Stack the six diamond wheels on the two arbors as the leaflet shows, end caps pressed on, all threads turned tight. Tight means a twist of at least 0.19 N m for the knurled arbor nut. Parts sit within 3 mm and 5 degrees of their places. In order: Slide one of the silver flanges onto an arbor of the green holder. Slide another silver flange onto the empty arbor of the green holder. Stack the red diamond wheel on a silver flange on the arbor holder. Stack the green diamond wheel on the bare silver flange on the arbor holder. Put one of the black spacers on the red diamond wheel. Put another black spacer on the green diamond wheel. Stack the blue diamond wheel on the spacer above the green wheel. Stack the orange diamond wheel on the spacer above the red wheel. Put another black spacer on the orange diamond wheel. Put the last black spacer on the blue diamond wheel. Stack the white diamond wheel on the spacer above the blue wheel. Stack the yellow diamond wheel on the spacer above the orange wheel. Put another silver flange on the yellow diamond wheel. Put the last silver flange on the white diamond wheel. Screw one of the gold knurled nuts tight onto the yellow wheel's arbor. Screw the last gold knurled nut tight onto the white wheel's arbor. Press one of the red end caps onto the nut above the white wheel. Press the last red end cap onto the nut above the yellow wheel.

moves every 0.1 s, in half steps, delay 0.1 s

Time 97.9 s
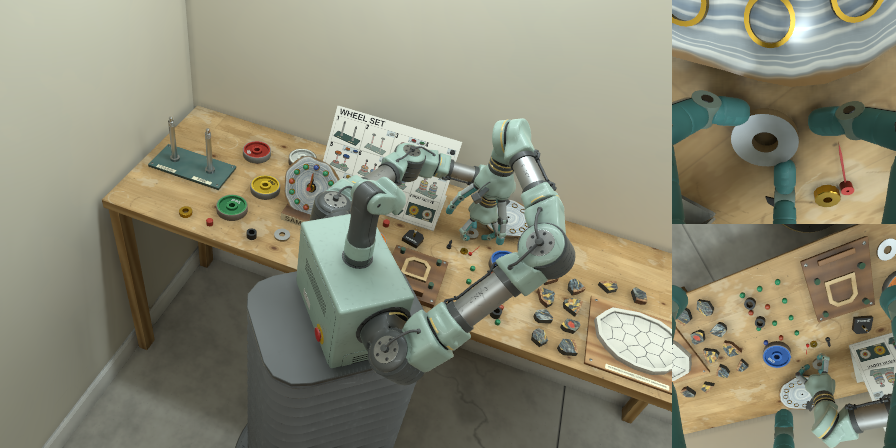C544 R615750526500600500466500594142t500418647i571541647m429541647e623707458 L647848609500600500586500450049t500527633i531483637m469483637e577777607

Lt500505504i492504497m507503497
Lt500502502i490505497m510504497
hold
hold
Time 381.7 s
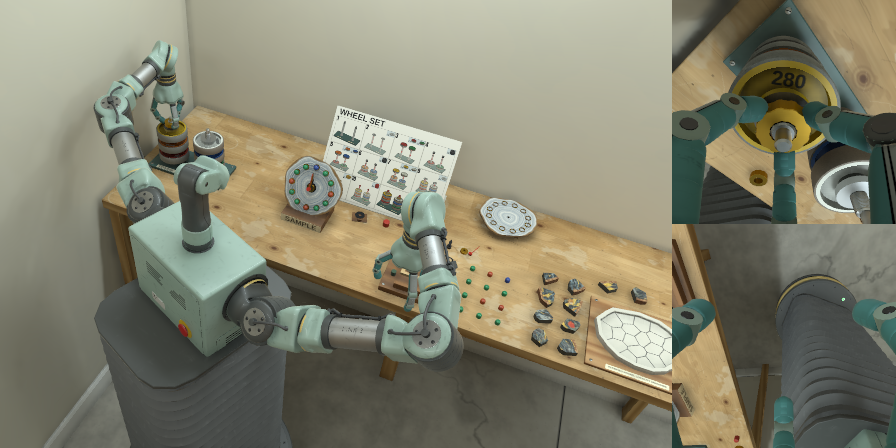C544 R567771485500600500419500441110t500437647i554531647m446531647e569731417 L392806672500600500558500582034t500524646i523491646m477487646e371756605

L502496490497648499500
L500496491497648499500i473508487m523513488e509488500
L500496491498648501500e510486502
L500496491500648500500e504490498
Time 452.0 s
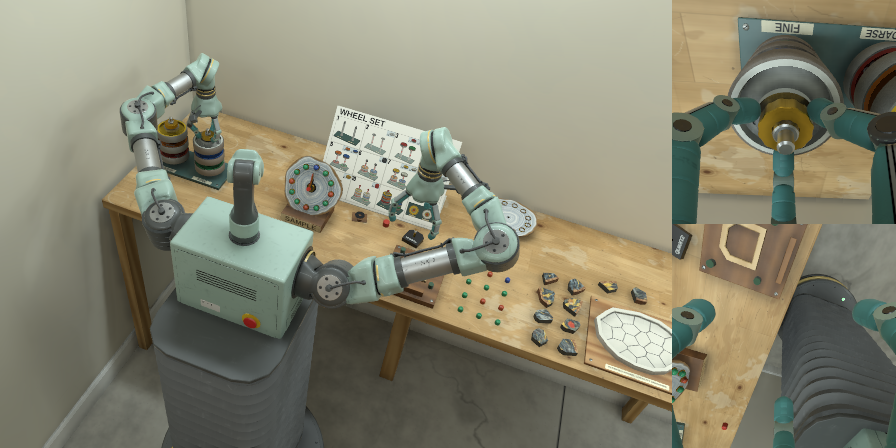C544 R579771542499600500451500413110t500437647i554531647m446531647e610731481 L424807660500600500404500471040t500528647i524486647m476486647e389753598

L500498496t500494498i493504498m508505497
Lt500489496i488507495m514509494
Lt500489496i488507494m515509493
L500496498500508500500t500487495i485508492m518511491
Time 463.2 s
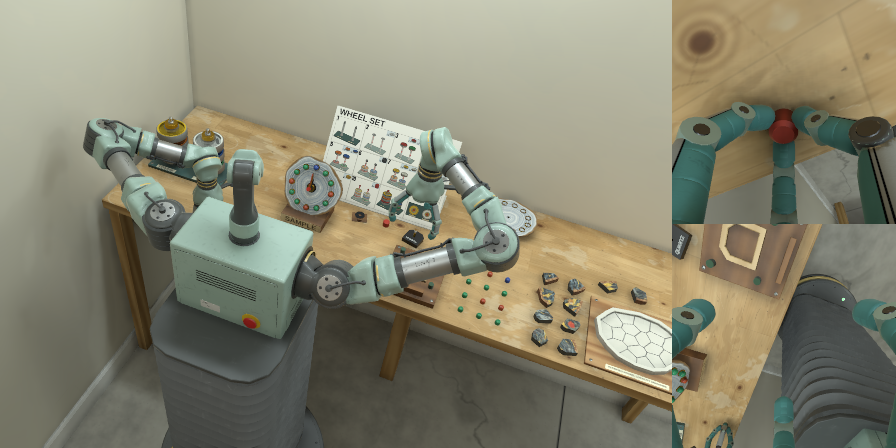C544 R579771542499600500451500413110t500437647i554531647m446531647e610731481 L433844600500600500594500466016t500515646i514492646m486492646e367763587

Lm509505495
Li491504496
hold
hold
L500484498
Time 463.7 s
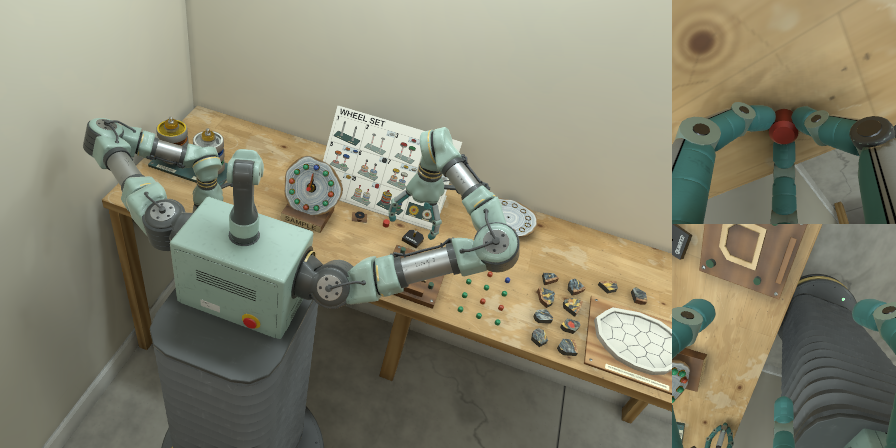C544 R579771542499600500451500413110t500437647i554531647m446531647e610731481 L433844599500600500594500466016t500515646i514492646m485492646e367763587

L500466500500498500500
L498442504500492500500
L498426512500484500500
L496410528500472500500
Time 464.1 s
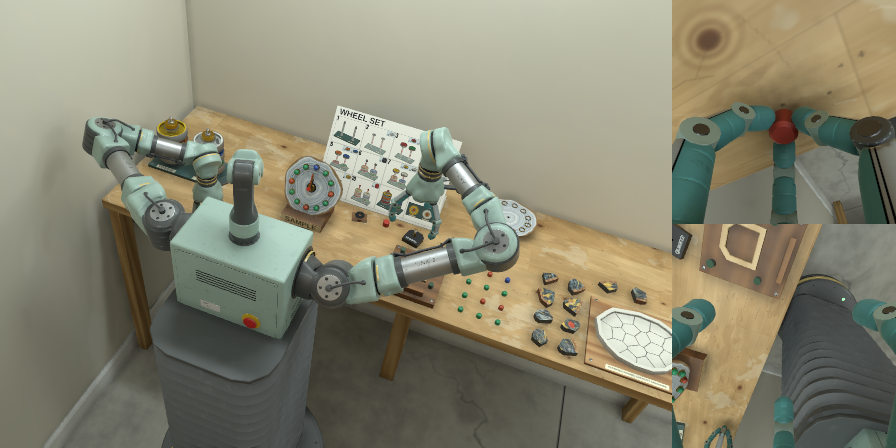C544 R579771542499600500451500413110t500437647i554531647m446531647e610731481 L433840600500600500595500467016t500515646i514492646m485492646e367761586

L494404544500460500500
L491404558500454500500
L491412564500450500500
L491422568500450500500
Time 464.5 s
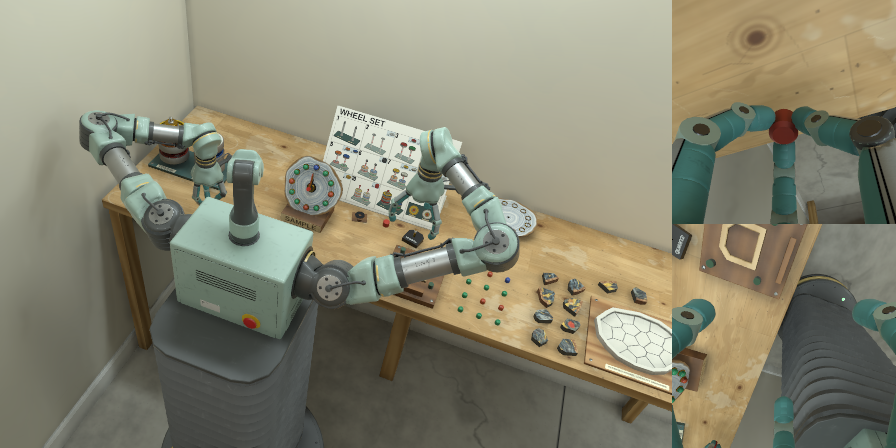C544 R579771542499600500451500413110t500437647i554531647m446531647e610731481 L432826606500600500599500486016t500515646i514492646m485492646e366755585

L491428570500450500500
L491430572500450500500
L489432572500450500500
L489432572500448500500
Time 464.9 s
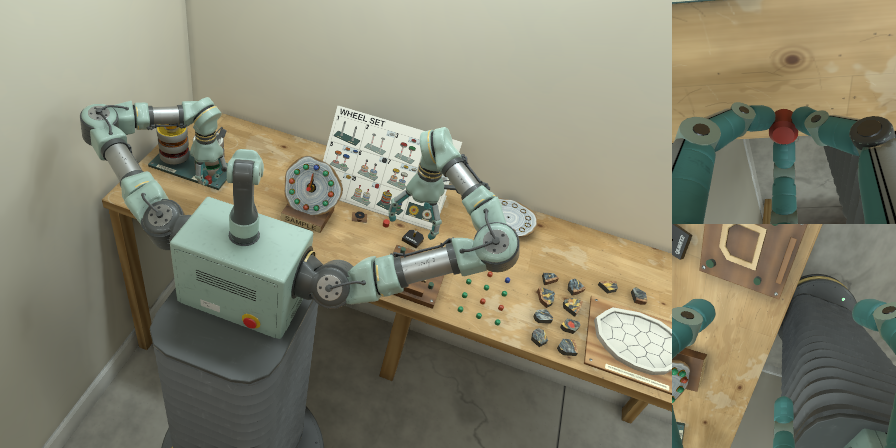C544 R579771542499600500451500413110t500437647i554531647m446531647e610731481 L431814618500600500599500514016t500515646i514492646m485492646e368750585

L489432572502448502500
L491432572502448502500
L491434572502450500500
L489436572500450500500
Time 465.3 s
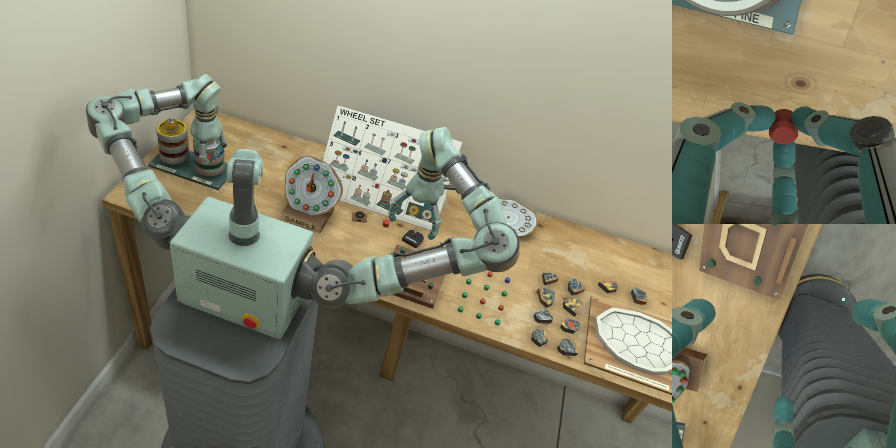C544 R579771542499600500451500413110t500437647i554531647m446531647e610731481 L429803630500600500591500542016t500515646i514492646m485492646e373746587

L489438574500450500500
L489444576500450500500
L489450578502450500500
L489466576502452502500
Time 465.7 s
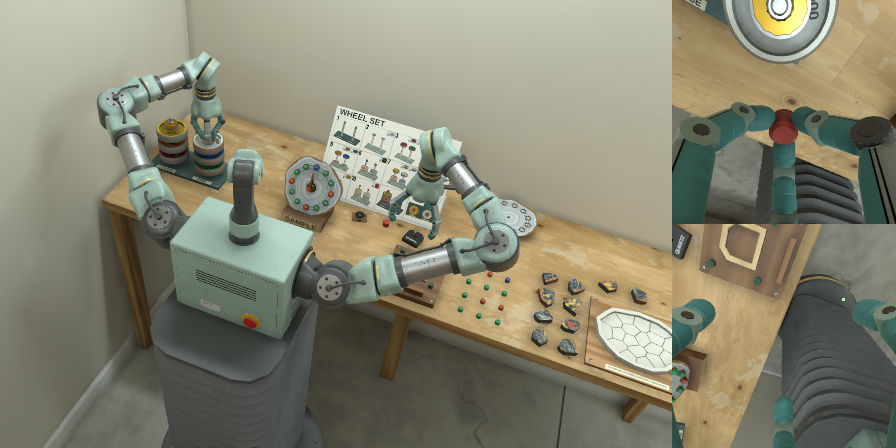C544 R579771542499600500451500413110t500437647i554531647m446531647e610731481 L428793642500600500575500566016t500515646i514492646m485492646e380741591

L489480574502456502500
L491498558500464502500
L494508542502474500500
L496512524502484500500
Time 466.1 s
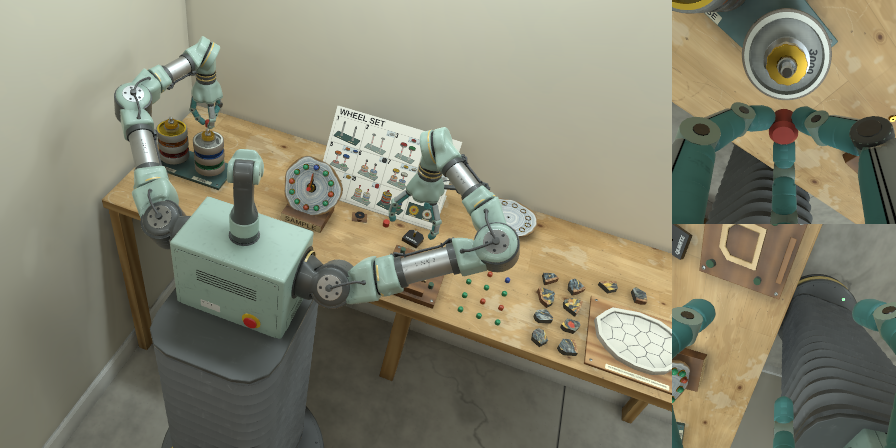C544 R579771542499600500451500413110t500437647i554531647m446531647e610731481 L426790655500600499556501583016t500515646i514492646m485492646e390739595

L496512510
L498506502
hold
hold
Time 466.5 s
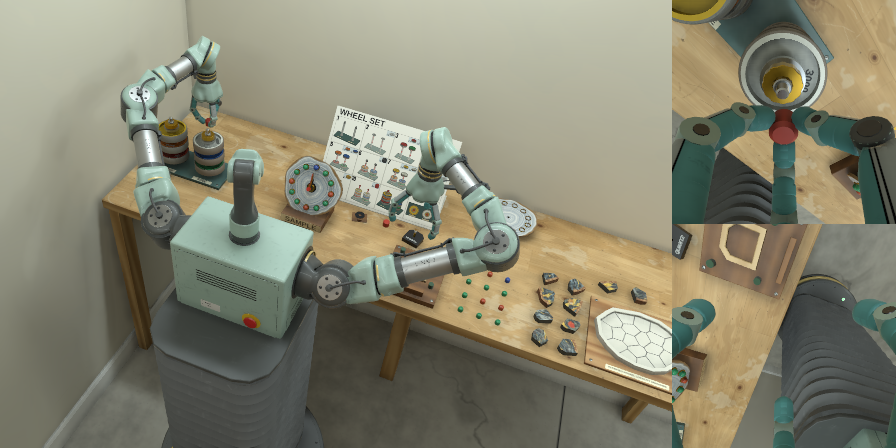C544 R579771542499600500451500413110t500437647i554531647m446531647e610731481 L426792658500600500550500587016t500515646i514492646m485492646e392740596

hold
hold
L494510504
L490524510
L488532512
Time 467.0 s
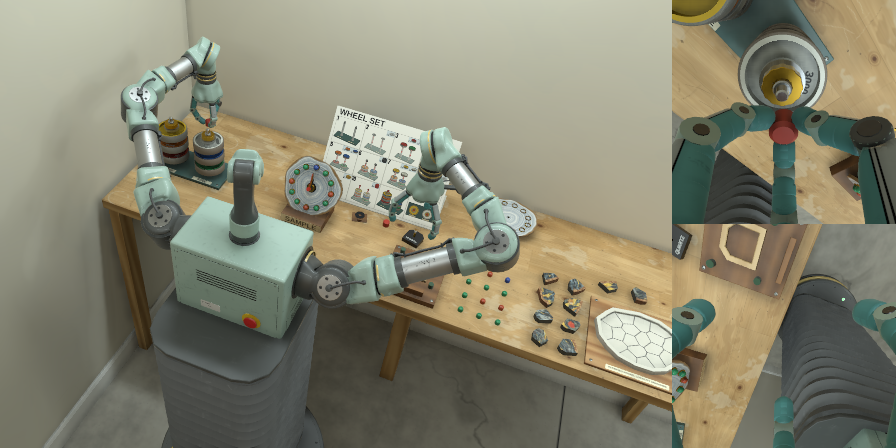C544 R579771542499600500451500413110t500437647i554531647m446531647e610731481 L425793658500600500550500587016t500515646i514492646m485492646e392741596

L490534508
L494526504
L498522500
hold
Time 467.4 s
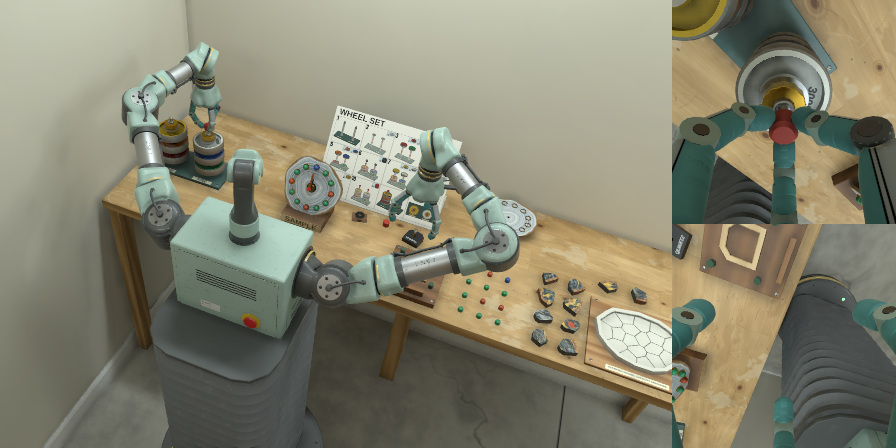C544 R579771542499600500451500413110t500437647i554531647m446531647e610731481 L424798660500600500550500587016t500515645i514492646m485492646e392744597

hold
L500500496
hold
hold
hold
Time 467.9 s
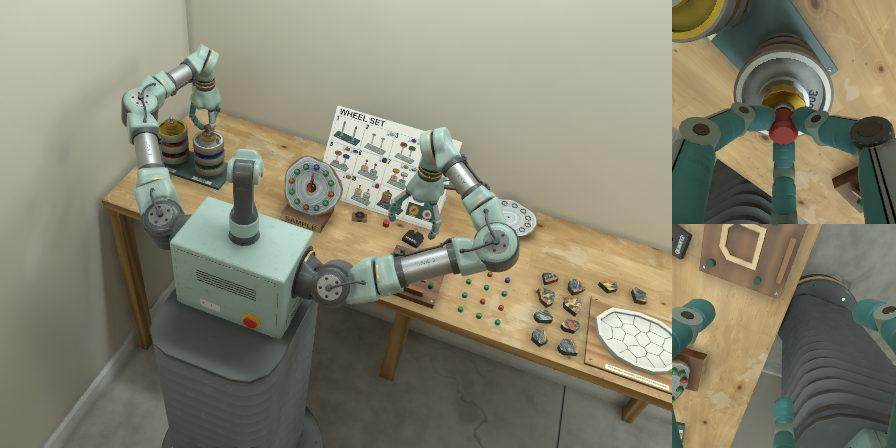C544 R579771542499600500451500413110t500437647i554531647m446531647e610731481 L424800660500600500550500587016t500515645i514492646m486492646e391745597

hold
hold
L500498496
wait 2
L500502496t500488494i484509491m517510490
L500506496t500481489i476514483m525515482
L500510496t500480489i474515482m526515481
L500512496
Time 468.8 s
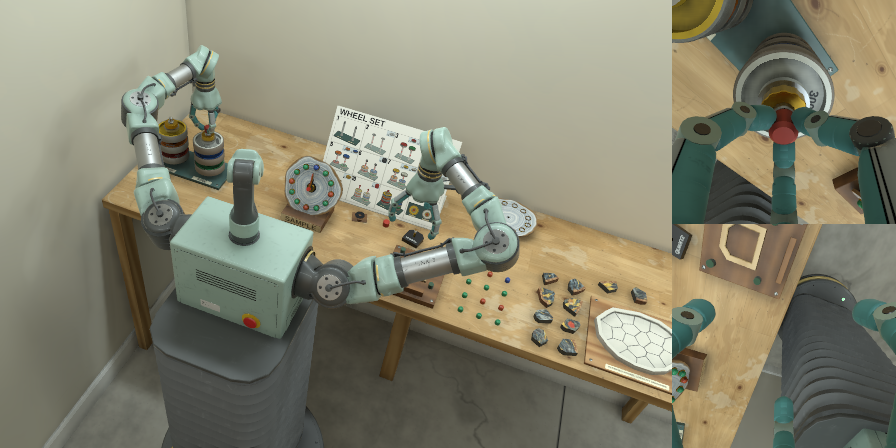C544 R579771542499600500451500413110t500437647i554531647m446531647e610731481 L424801660500600500550500587015t500515645i514494645m486492645e391745597

L500512496i475513483
L500512496
L500516496i474512483
L500520496
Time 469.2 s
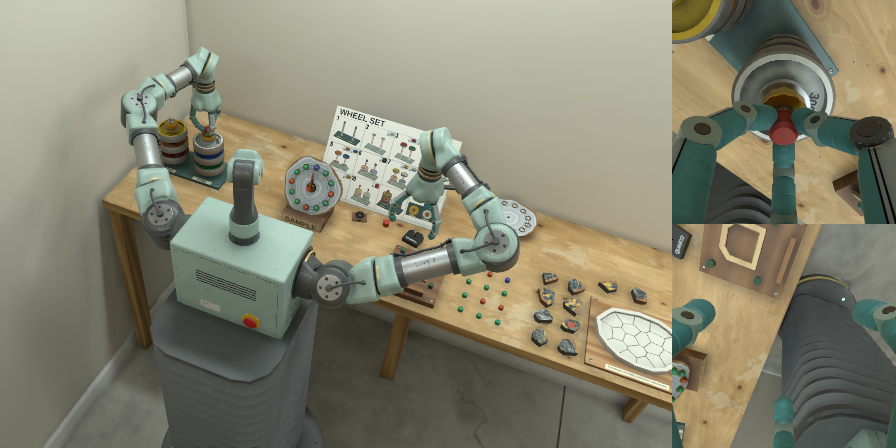C544 R579771542499600500451500413110t500437647i554531647m446531647e610731481 L424801660500600501550499587014t500515645i514494645m487492645e391746597

L500524496
L500528496
L500530496t500480489i474513482
L500532496
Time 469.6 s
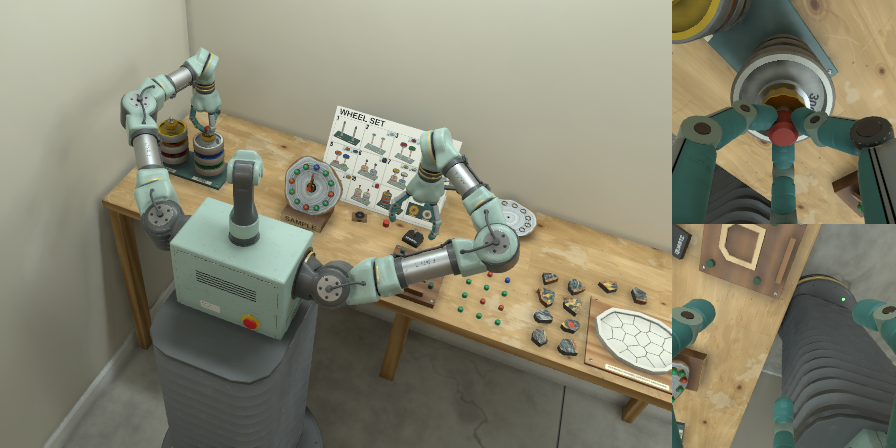C544 R580771542499600500451500413110t500437647i554531647m446531647e610731481 L424802660500600502550499587014t500514645i514494645m487492644e391746597

L500532496
hold
hold
hold
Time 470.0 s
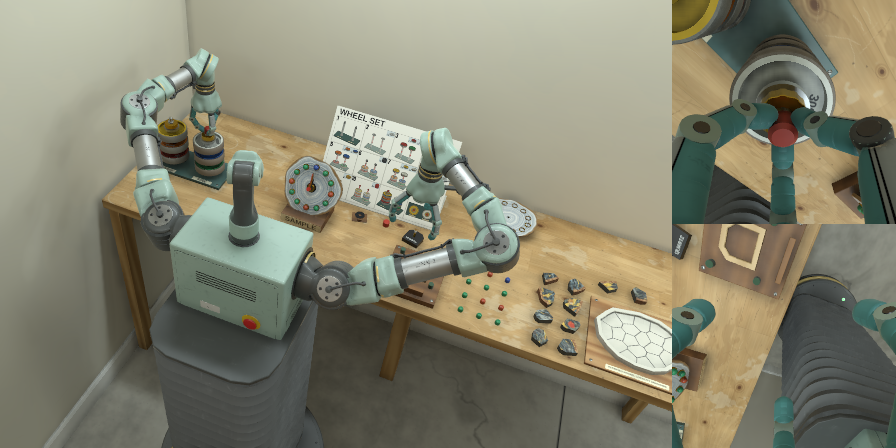C544 R580771542499600500451500413110t500437647i554531647m446531647e610731481 L424802660500600502550498587014t500514645i515495644m488492644e391747598

L498522496
L498516496
L498510496
L498504496
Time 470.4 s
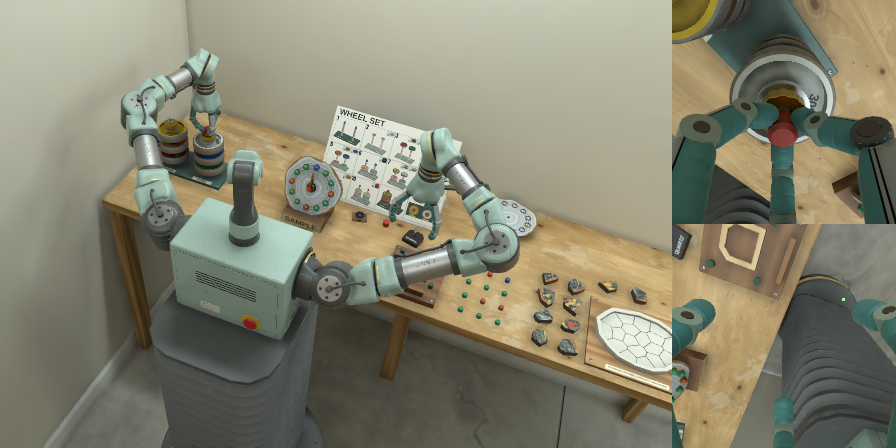C544 R580771542499600500451500413110t500437647i554531647m446531647e610731481 L424802660500600501550499587014t500514645i515495644m488492643e391747598

L500498496498500500500
L500494496
hold
hold
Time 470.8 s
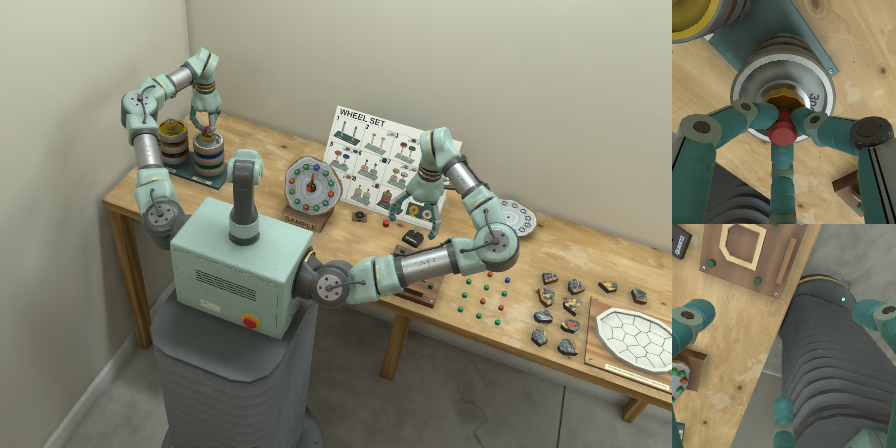C544 R579771542499600500451500413110t500437647i554531647m446531647e610731481 L424802660500600500550500587014t500514645i515495645m488491644e391746597

hold
L500492496
L500490496
hold
L500490496
hold
hold
L500496496
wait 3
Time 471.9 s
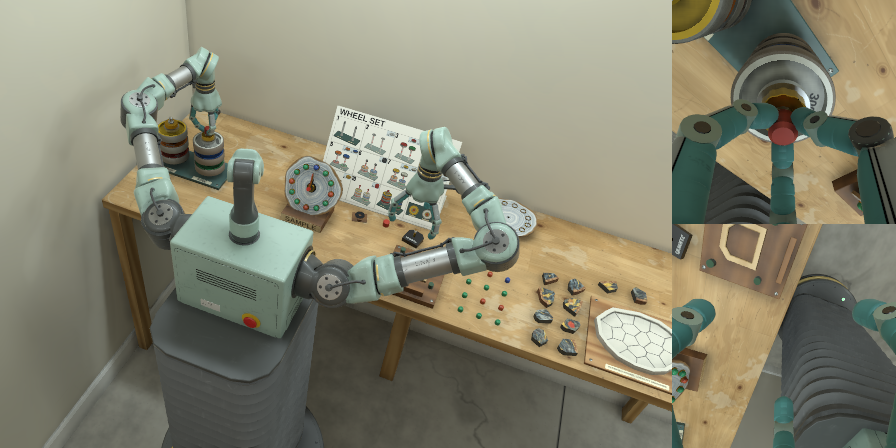C544 R579771542499600500451500413110t500437647i554531647m446531647e610731481 L424802660500600500550500587014t500515645i515495645m488491644e390746597

Lt500488494i483508491m516510491
Lt500498499i497501499m503502499
Lt500501500i501499500m499500500
Lt500502500i502499500m498499500
Lt500503499i502499499m497498499
Lt500506500i504497500m495497500
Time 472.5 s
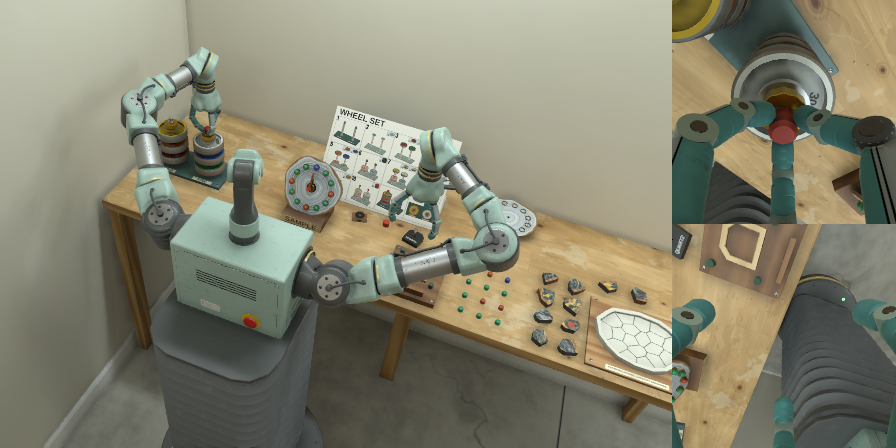C544 R579771542499600500451500413110t500437647i554531647m446531647e610731481 L424801660500600500550500587020t500517646i518494646m486490645e391746597

Lt500507500i504495500m494497501
Lt500505501i503495501m495498502
hold
Lt500501501m498500501
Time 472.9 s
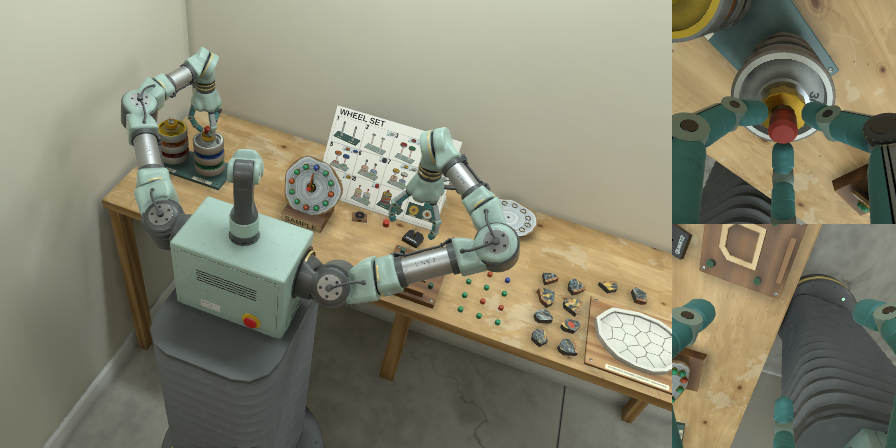C544 R579771542499600500451500413110t500437647i554531647m446531647e610731481 L424801660500600500550500587032t500524646i521489646m480488646e391746597

hold
Li500499500
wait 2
L500474496t500502500i502498501m498499500
L500452496500498500500
L510438492500492500500i502499500
L524442486500484500500
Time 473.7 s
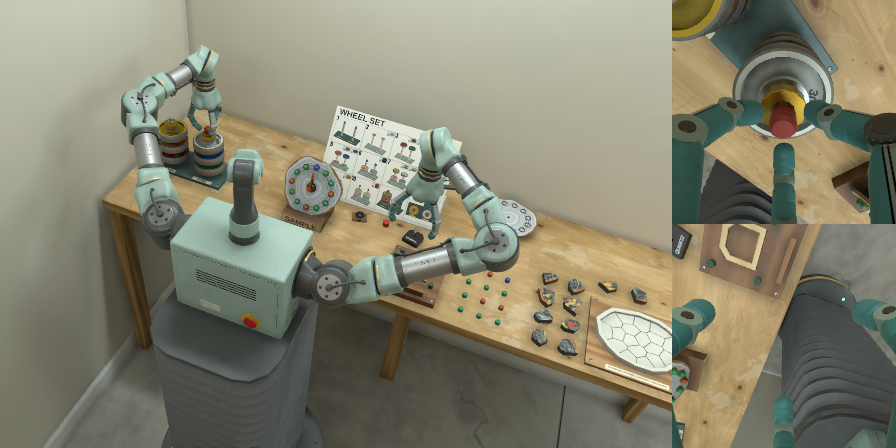C544 R579771542499600500451500413110t500437647i554531647m446531647e610731481 L424799660500600500550500587036t500526647i522487647m478487647e391744597

L550454477500474500500
L574464469500464500500
L592476461500456500500
L602484457500450500500
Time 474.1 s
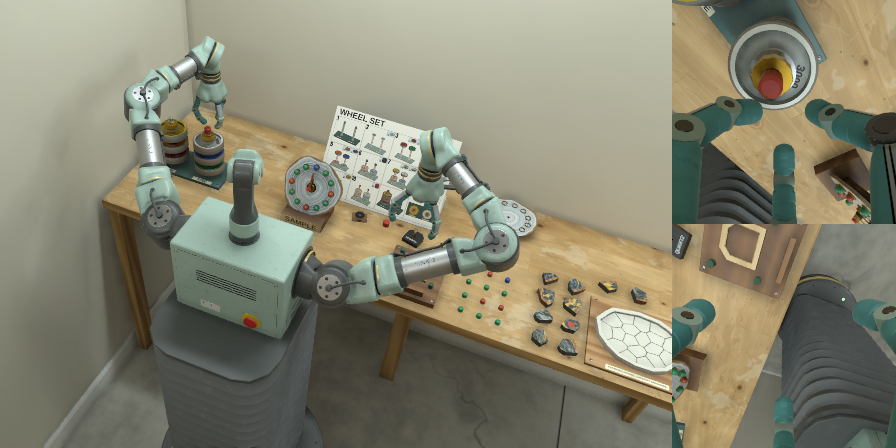C544 R579771542499600500451500413110t500437647i554531647m446531647e610731481 L431791657500600500539500592037t500527647i523487646m477487647e394740597

L607488453500450500500
L609492453500448500500
L609494453500448500500
L611494453500448500500
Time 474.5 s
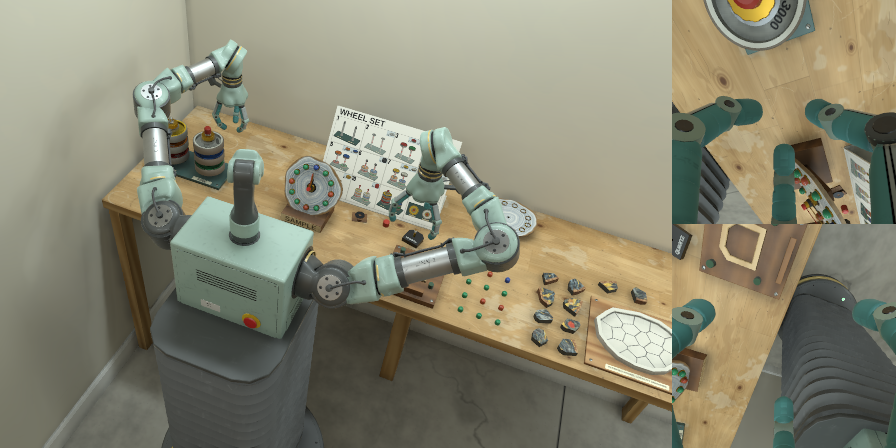C544 R580771542499600500451500413110t500437647i554531647m446531647e610731481 L448789651500600500512500599037t500527647i523487646m477487647e401739599

L609494453500448498500
L609494453500450498500
L609496453500450498500
L609496453500448500500
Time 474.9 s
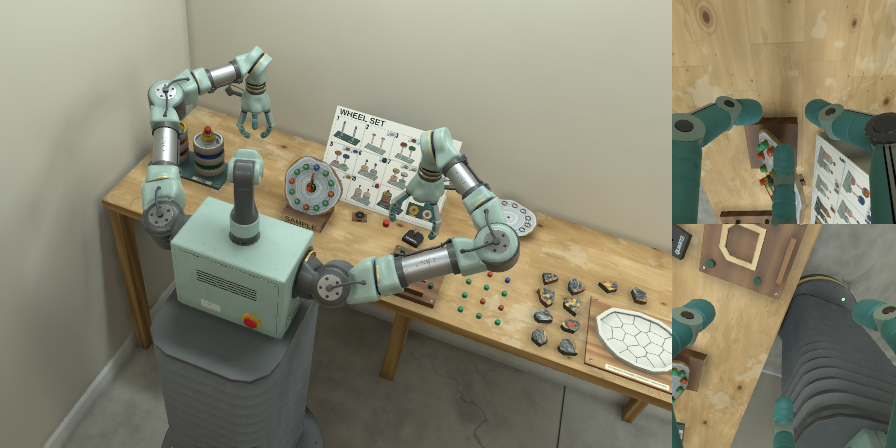C544 R580771542499600500451500413110t500437647i554531647m446531647e610731481 L466788644500600500483500599038t500527647i523487646m477487647e410739601

L609496453500448500500
L609496453500448500500
L609494453500448498500
L609494453500448498500
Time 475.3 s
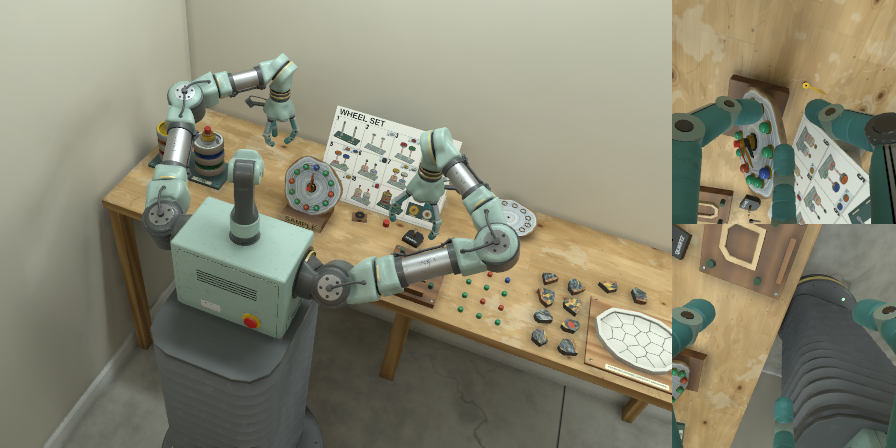C544 R580771542499600500451500413110t500437647i554531647m446531647e610731481 L484788636499600500455499590038t500527647i523487646m477487647e423739602

L609494453500448498500
L607496453500450500500
L607496453500450500500
L607494453500450500500
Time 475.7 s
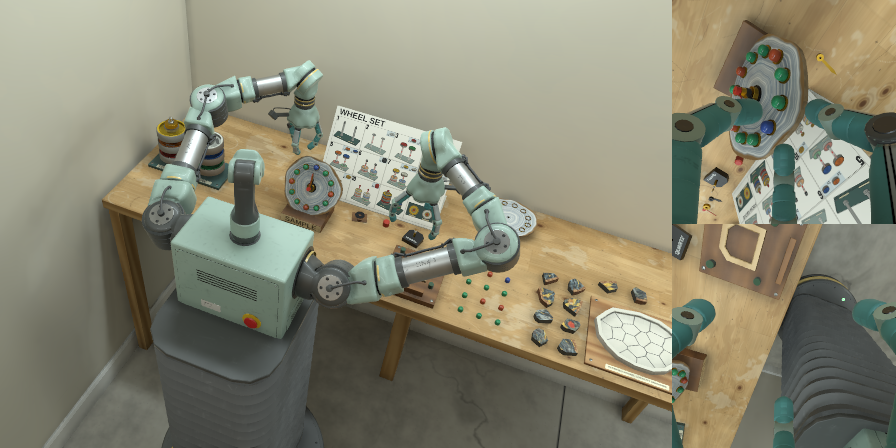C544 R580771542499600500451500413110t500437647i554531647m446531647e610731481 L502787629500600500432500573038t500527647i523487646m477487647e439739601

L603494455500450498500
L594494459500454498500
L576496467500462498500
L558496473500472498500
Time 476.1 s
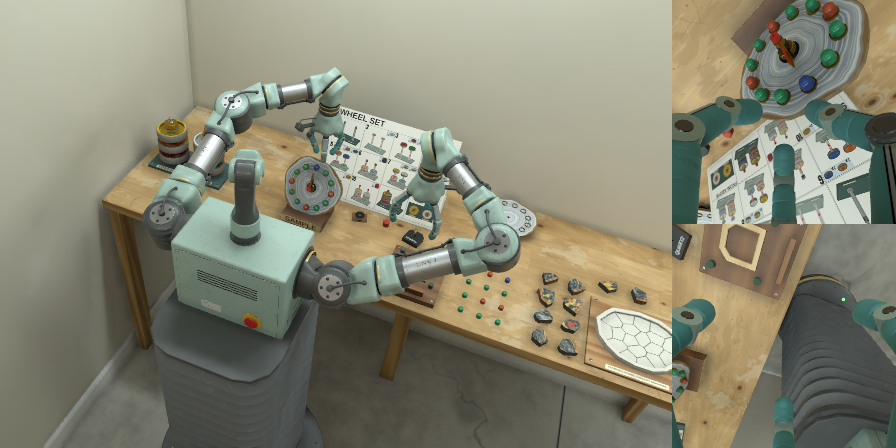C544 R580771542499600500451500413110t500437647i554531647m446531647e610731481 L520787622500600500414500551038t500527647i523487646m477487647e455740596

L536496482500482500500
L520496488500490500500
hold
hold
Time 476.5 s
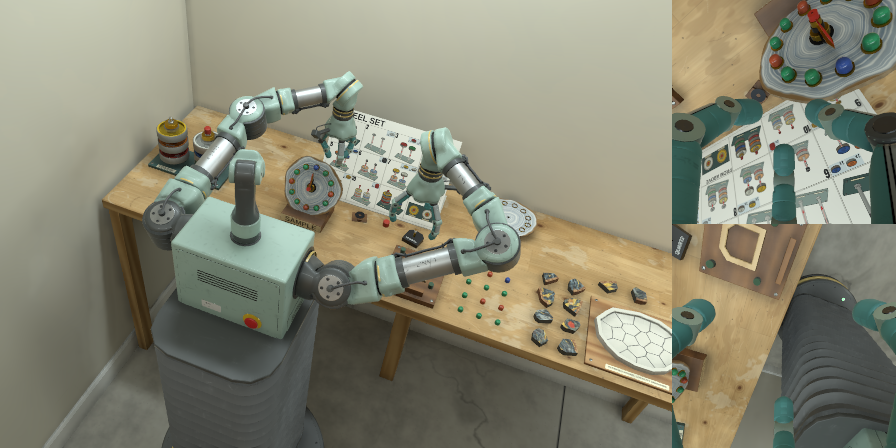C544 R580771542499600500451500413110t500437647i554531647m446531647e610731481 L528787619500600500408500540038t500527647i523487646m477487647e464740593

hold
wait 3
L494498498
hold
hold
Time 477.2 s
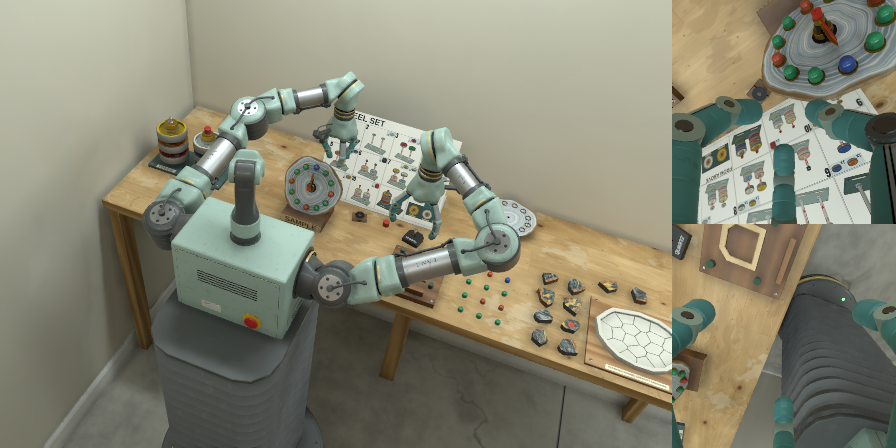C544 R580771542499600500451500413110t500437647i554531647m446531647e610731481 L529786619500600500408500539038t500527647i523487646m477487647e464740592

L494498498
hold
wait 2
B502499495
B509496481
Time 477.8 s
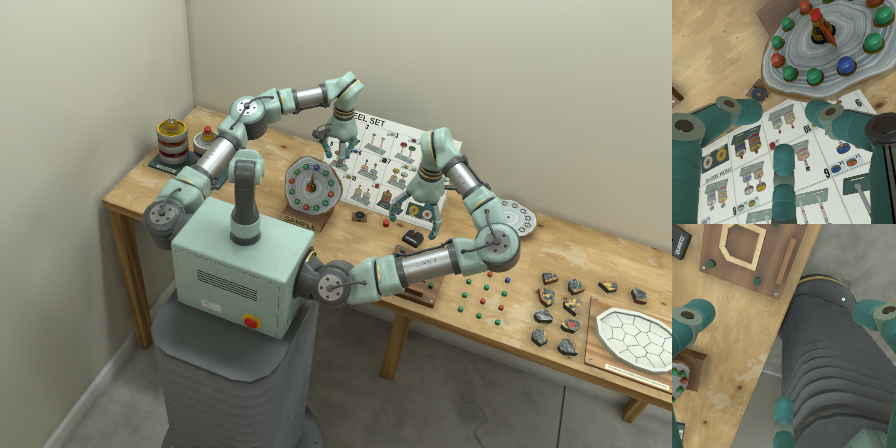C544 R580771542499600500451500413110t500437647i554531647m446531647e610731481 L528787619500600500408500539038t500527647i523487646m477487647e464740593

B518492463
B525488449
B527487445
B524488449
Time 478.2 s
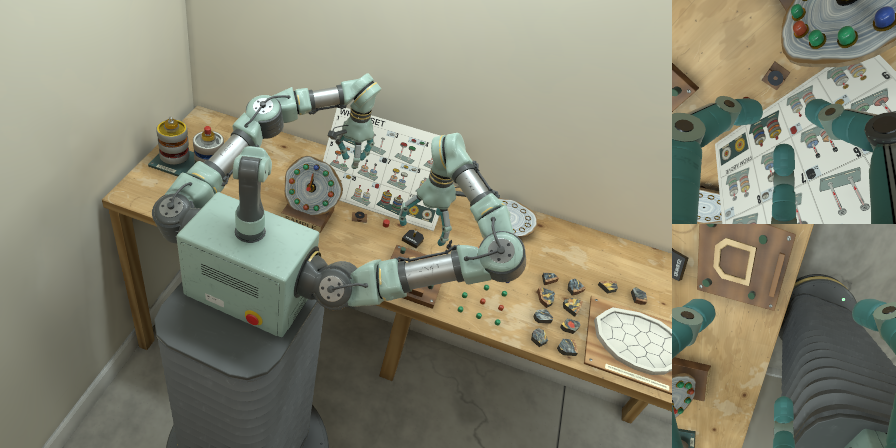C544 R589771536500600500443500418110t500437647i554531647m446531647e614731473 L545786618500600500412500548038t500527647i523487646m477487647e480740597

B518492462
B509496481
hold
hold
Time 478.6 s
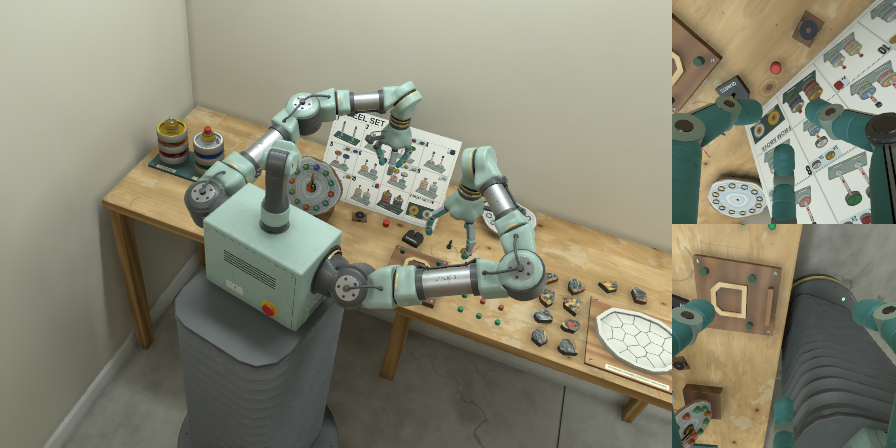C544 R602772529499600500434499425110t500437647i554531647m446531647e617731463 L568787615499600500418499557038t500527647i523487646m477487647e497740603

hold
L504504499500500500500
hold
hold
